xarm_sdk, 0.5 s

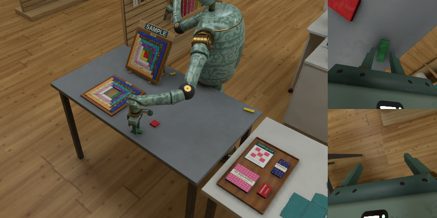R 492 -516 154, 33 -19 -93, -43 -90 3, 110. L 319 673 24, 0 0 -100, -5 100 0, 38. Base. Camera -217 1814 1313, 23 -71 -67, -95 -31 0
right.set_servo_cartesian([491.9, -515.9, 154.4, 178.0, -22.1, -24.5])
right.set_gripper_position(850)
left.set_servo_cartesian([318.7, 673.3, 23.8, 180.0, -0.1, -177.4])
left.set_gripper_position(297)
base.move(0.0, 0.0, 0.0)

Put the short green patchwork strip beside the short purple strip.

left.set_servo_cartesian([319.4, 673.5, 20.5, 180.0, 0.0, -177.3])
left.set_gripper_position(88)
